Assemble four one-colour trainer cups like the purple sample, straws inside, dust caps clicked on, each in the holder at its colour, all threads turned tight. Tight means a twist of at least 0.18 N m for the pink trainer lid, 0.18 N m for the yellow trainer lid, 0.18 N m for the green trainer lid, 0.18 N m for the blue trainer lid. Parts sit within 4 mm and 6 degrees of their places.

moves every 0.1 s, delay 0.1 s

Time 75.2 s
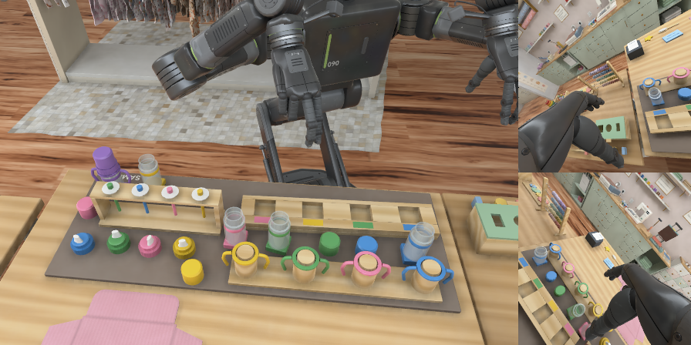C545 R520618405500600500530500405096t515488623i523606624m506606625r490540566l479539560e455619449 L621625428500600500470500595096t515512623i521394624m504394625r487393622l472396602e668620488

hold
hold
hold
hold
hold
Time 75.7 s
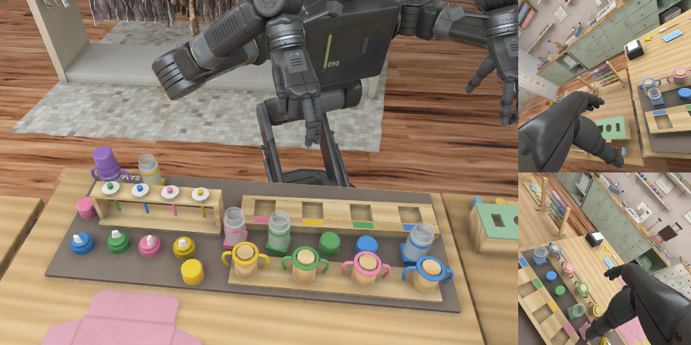C545 R520618405500600500530500405096t515488623i523606624m506606625r490540566l479539560e455619449 L621625428500600500470500595096t515512623i521394624m504394625r487393622l472396602e668620488

hold
R502499502501500499500
R503501503502500497500
R506503505503500495500
R508504507505500492500
R510505508507499489500
R511505510508500487500
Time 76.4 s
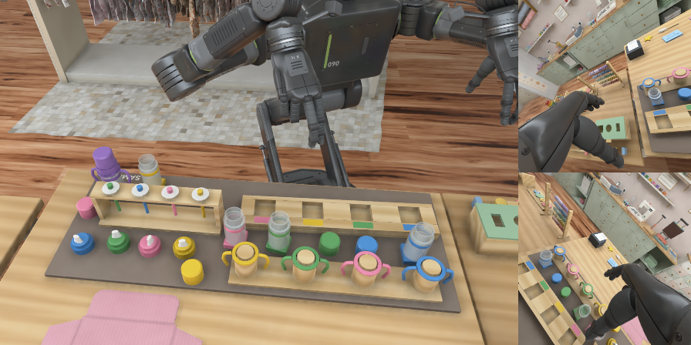C545 R522619407507600505530502405096t515488623i523606624m506606625r490540566l479539560e454620450 L621625428500600500470500595096t515512623i521394624m504394625r487393622l472396602e668620488

R513505512510500485500
R515503515513501482500
R516501517515501480500
R516498519517502478500e488510510
R516495520520503476500
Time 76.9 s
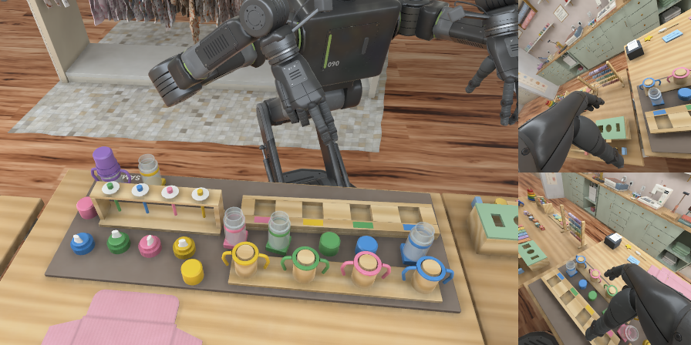C545 R530622413534591523532512406096t515488623i523606624m506606625r490540566l479539560e451625452 L621625428500600500470500595096t515512623i521394624m504394625r487393622l472396602e668620488

R515490521523504474500
R513484521526505473500
R511478520529506472500
R508473518533506472500
R503467515536507471500
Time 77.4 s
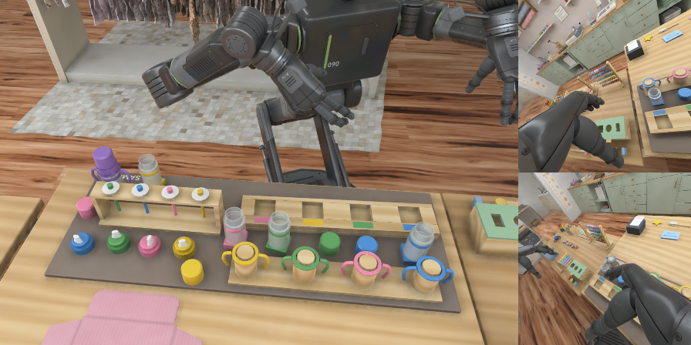C545 R538613425573544552536539415096t515488623i523606624m506606625r490540566l479539560e443632459 L620625428500600500470500595096t515512623i521394624m504394625r487393622l472396602e668620488

R498462510538508471500
R492458505541508471500
R487456498544507470500
R481456491547507470500e488505519
R476458484548506471500
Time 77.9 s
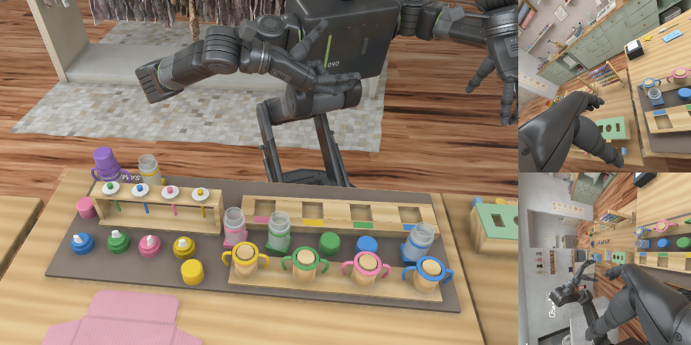C545 R536592428584472547552565444096t515488623i523606624m506606625r490540566l479539560e437634467 L620625428500600500470500595096t515512623i521394624m504394625r487393622l472396602e668620488

R471462477550505471500
R468467471552504471500
R466474466554503471500
R464482463554502470500
R464491460554502470500
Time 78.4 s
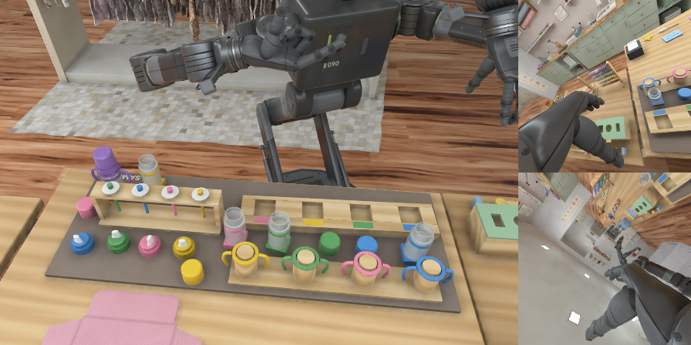C545 R520573412556418486582557498096t515488623i523606624m506606625r490540566l479539560e431632477 L620625428500600500470500595096t515512623i521394624m504394625r487393622l472396602e668620488

R467501460553501471500
R470510461553500470500
R474519465553500470500e496483513 Le500500499
R478527469553500470500e497479513
R484534473553501470500e498477511
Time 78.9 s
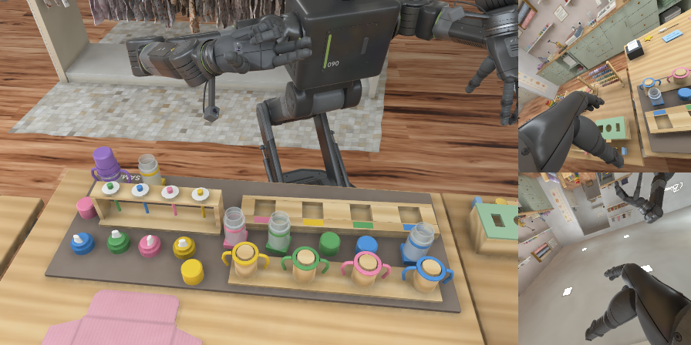C545 R502576389517449416597495523096t515488623i523606624m506606625r490540566l479539560e428626485 L621625428500600500470500595096t515512623i521394624m504394625r487393622l472396602e668620488

R490539479552502471500
R494542486550503472500
R496544492549505473500
R496546497548509476500
R494543501545512481500
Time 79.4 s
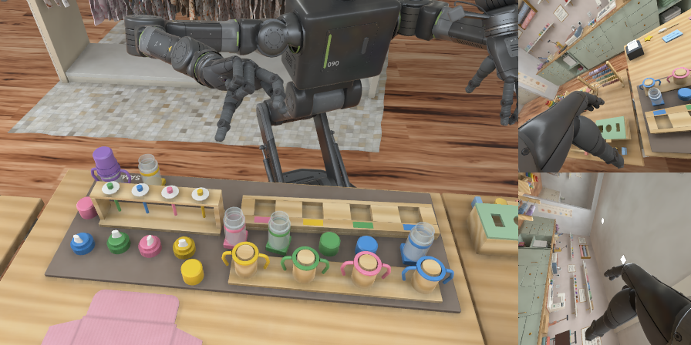C545 R495600378508532405579440487096t515488623i523606624m506606625r490540566l479539560e428615489 L621625428500600500470500595096t515512623i521394624m504394625r487393622l472396602e668621488

R491538506539513486500e505482499
R489531509534514491500e504486499
R487526512529513494500e504490498
R487522513526513496500e504490498
R489518515524512497500e504490498
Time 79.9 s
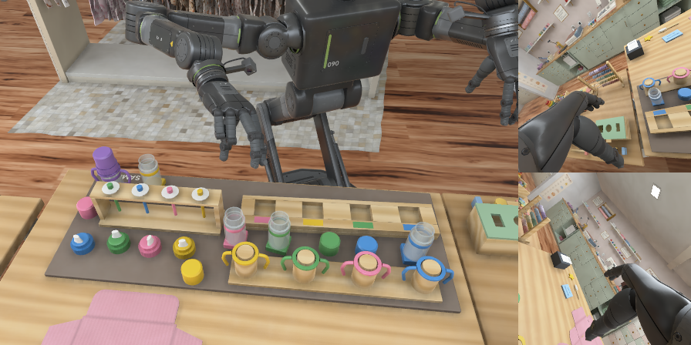C545 R490622382504583444555451432096t515488623i523606624m506606625r490540566l479539560e430607488 L621625428500600500470500595096t515512623i521394624m504394625r487393622l472396602e668621488

R491515517522511498500e504491497
R493513518520510499500e504491497
R494510517518509499500e504491497
R495508516516508499500e504492497
R496506515514507499500e503495498
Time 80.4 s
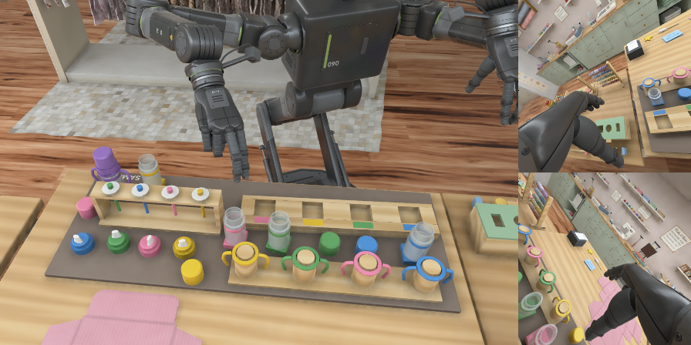C545 R485631391501598478538480410096t515488623i523606624m506606625r490540566l479539560e432603487 L620625428500600500470500595096t515512623i521394624m504394625r487393622l472396602e668621488

R498504514511506500500e502497498
R499503512509505500500e502497498
R499502510507503500500e502496498
R499501507505502500500e501497500
R500499504503501501500e501499499
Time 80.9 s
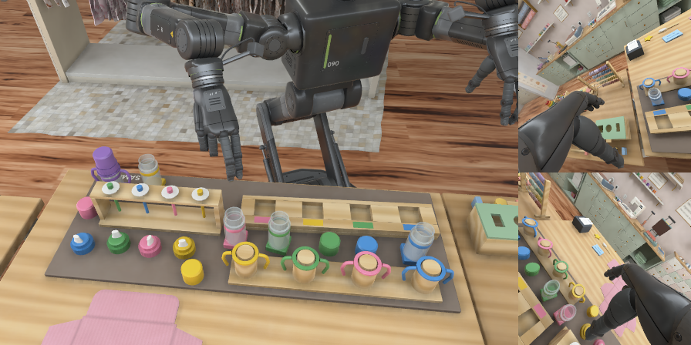C545 R484634398500600498529498404096t515488623i523606624m506606625r490540566l479539560e433600486 L620625428500600500470500595096t515512623i521394624m504394625r487393622l472396602e668620488

Re501500498
hold
hold
R500499502
hold
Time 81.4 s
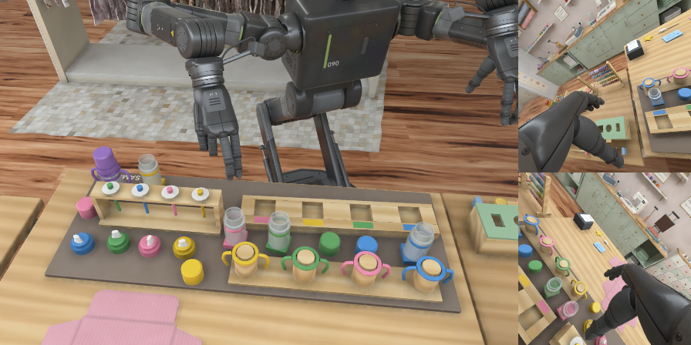C545 R483634399500600500528500404096t515488623i523606624m506606625r490540566l479539560e433600486 L621625428500600500470500595096t515512623i521394624m504394625r487393622l472396602e668621488

R501503502 L502499504
R502509502 L505499509e508497508
R503521502t500505501i500491501m500494500 L510499518e515491517
R504534502t500511501i500486501m500489500 L515499528e522487527
R503544502t500511501i500487500m500488500 L520499537e528484538
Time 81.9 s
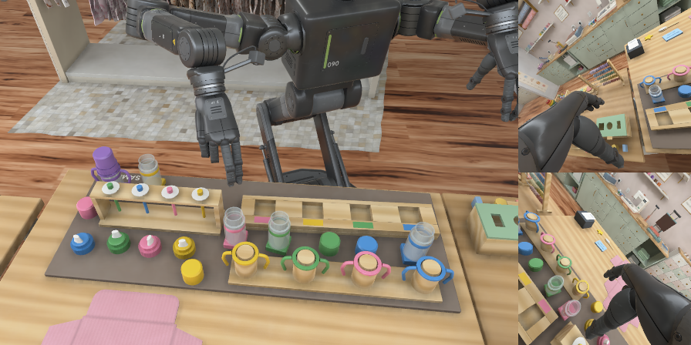C545 R484642399500600500528500404090t515493624i523596626m506600625r490540566l479539560e432605486 L624625434500600500470500595096t515512623i521394624m504394625r487393622l472396602e673618494

R502551502t500513500i501489500m500488500 L524499545e533482551
R502551502500500499500t500511500i501495500m500488500e496519498 L526498549e530482557
R502550502t500505500i500495500m500495500e495526499 L527498550e526486561
R501545502i500499500m501500500e497521499 L526500548e521495555
R502534501t500507500i500496500m500498500r500501499l500500499 L523500541e515504544
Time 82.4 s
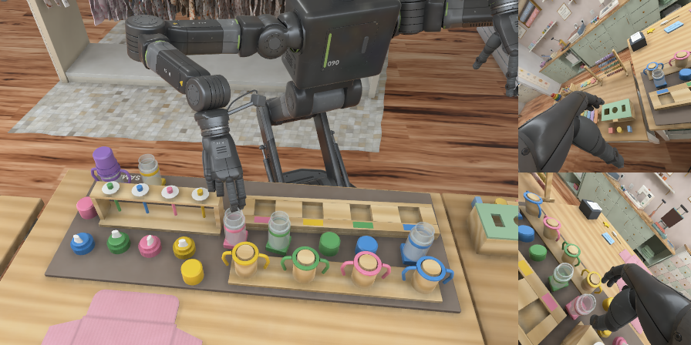C545 R485668400501600501528501404065t515506624i524585625m506587625r490540566l479539560e429619485 L636625458500600500470500595096t515512623i521394624m504394625r487393622l472396602e688611522

R501519500t500502500i500499500r500501500l501500500 L518498531e511507533
R501510500t500505500i500497500 L513499522e507506523
R500503500t500499500i500501500 L507499513e503502513
L503500506
hold
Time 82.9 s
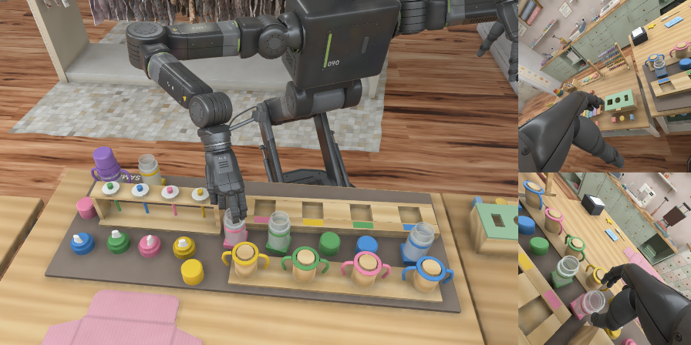C545 R485674400501600500528500404059t515510624i524584625m506584625r490541566l479539560e429621484 L642625468500600500470500595096t515512623i521394624m504394625r487393622l472396602e691613533

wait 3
L501499500
R501498501 L502499500
hold
L501499501
hold
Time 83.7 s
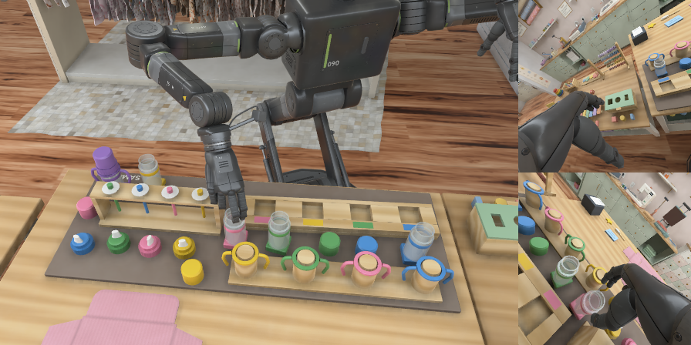C545 R485674400500600500528500404060t515510624i524584625m506584625r490541566l479539560e429620485 L642624468500600500470500595096t515512623i521394624m504394625r487393622l472396602e691613533

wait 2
R500506499
R500515499499500501500
R500526498
R500530499
R500527499
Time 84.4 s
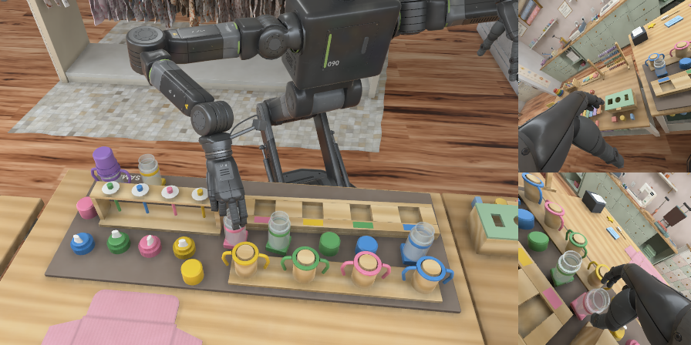C545 R485681399500600500528500404060t515510624i524584625m506584625r490541566l479539560e429624484 L642624468500600500470500595096t515512623i521394624m504394625r487393622l472396602e691613533

R500518500t500503500i500497500m500497500
R501510500t500508500i500491500m500492500
R501504500t500501500i500499500m500498500
Rt500511499i499495500m500495499r500500499l500500499
R500499500t501524495i499489498m500489497r500500497l500500497
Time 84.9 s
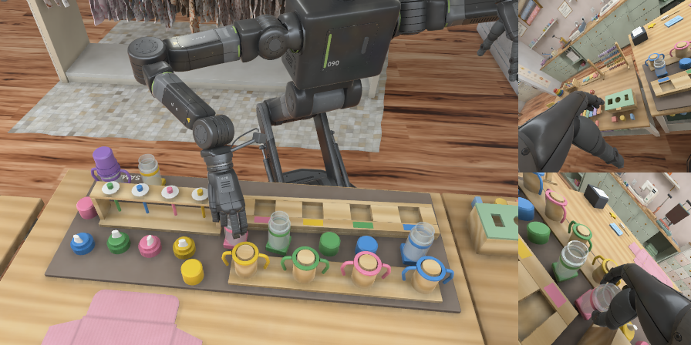C545 R485689399500600500528500404051t515514624i524580625m506580625r490541566l479539560e429631483 L642624468500600500470500595096t515512623i521394624m504394625r487393622l472396602e691613533

Rt503537490i498481497m500482495
Rt503535489i499482496m500481494r500500497l501500497
Rt503537488i498480496m500479494r500500497l501500497
R501496501
R501492501t503535488i498482496m499480494r500500497l500500498
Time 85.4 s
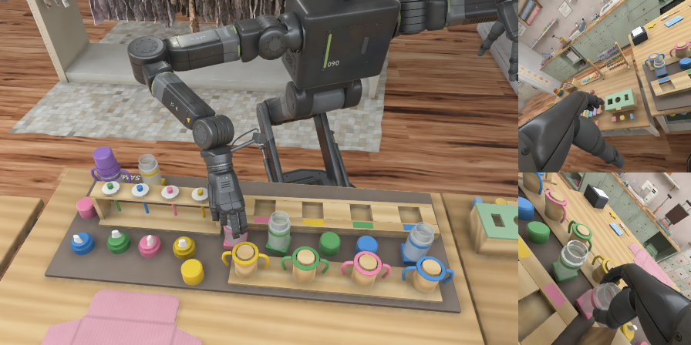C545 R485688399500600500528500404043t515518624i524576625m507578625r491540561l480539555e429630483 L642624468500600500470500595096t515512623i521394624m504394625r487393622l472396602e691613533

R501485501t503533490i498484497m499482495l500500498
R502476502500499500500t503530492i498486498m499484496r499500497
R508470508500497500500t503527493i498487498m500485496l500501498
R515468518500496500500t502525494i498488498m500486497r500501498
R522474527500496500500t502523495i498489498m500487497l500501499
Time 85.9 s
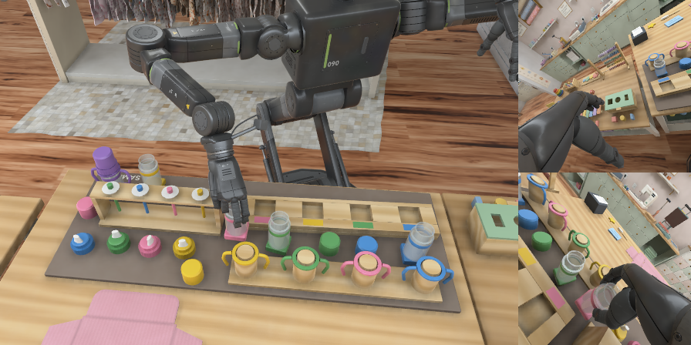C545 R487679401500600499530499405044t516518624i524576625m506578625r490540558l479540552e429622484 L642624468500600500470500595096t515512623i521394624m504394625r487393622l472396602e691613533

R528484534500497500500t501522495r500501499l500501499
R531497537501497500500t501521495i499490498m500488497r499501499
R530505535501496500500t502523495i499489498l500501499
R524511528t502526494i499487498m500486497r500501499
R514514516500498499500t502529493i499486498m500485496r500502499
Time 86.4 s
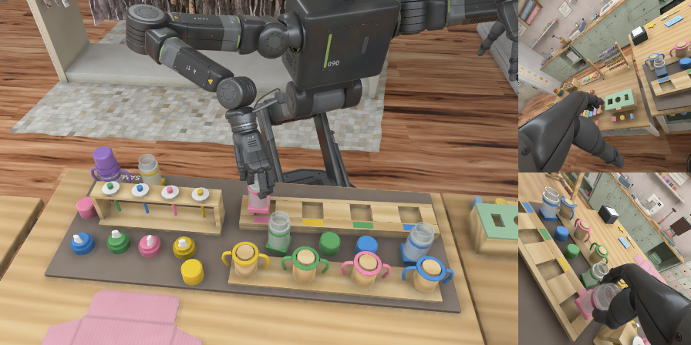C545 R501675419499600499536500407044t516518624i524576625m506578625r490542556l478541551e429612487 L642624469500600500470500595096t515512623i521394624m504394625r487393622l472396602e691613533

R506513507t502529492i498486497
R502508502i498486497
Rt502528493
hold
hold
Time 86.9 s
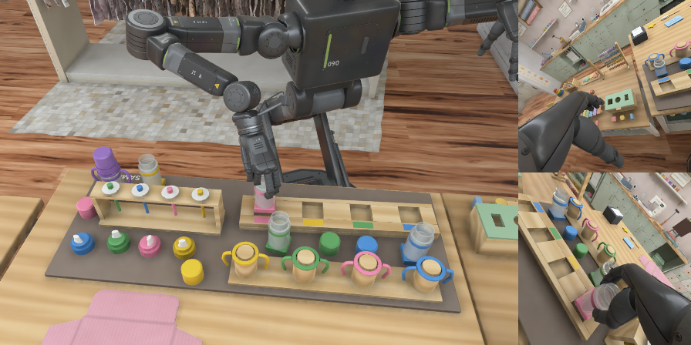C545 R503679421500600499537499407044t516518624i524576625m506577625r490543556l478542551e429614487 L642624468500600500470500595096t515512623i521394624m504394625r487393622l472396602e691613533

Rt501527493i499488498
R501501501500499501500
R501502501t501526494m500486496
R502503501499499501500t502525494
R502503501498499501500m501487496
R501504501i498489498
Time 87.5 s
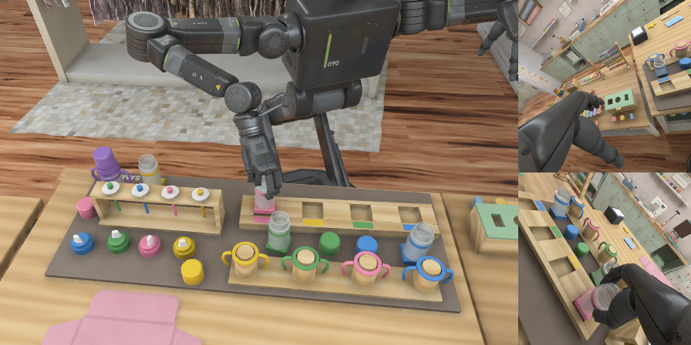C545 R503681421499600498539499408044t515518624i524576625m506578625r490543556l478542551e429616486 L642624468500600500470500595096t515512623i521394624m504394625r487393622l472396602e691613533

R500504501
R500505501
R500505500
R501505500
R501505500
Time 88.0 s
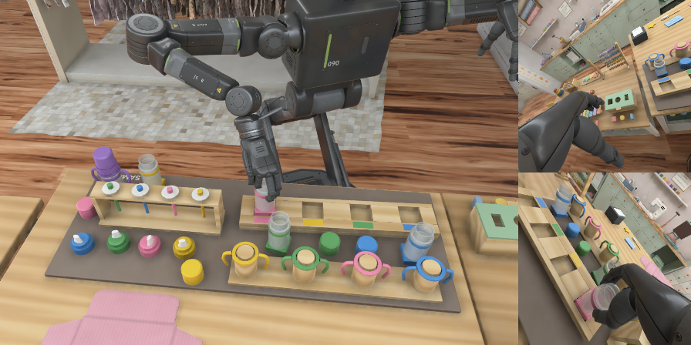C545 R503683421499600498539498408044t515518624i524576625m507578625r490543556l478542551e429617486 L642624468500600500470500595096t515512623i521394624m504394625r487393622l472396602e691613533

R500505500
R500505500t501520496i499491499m500490498
Rt500507499i500497499m500496499
Rt500499500i500501500m500501500
Rt500499500i500501500m500501500
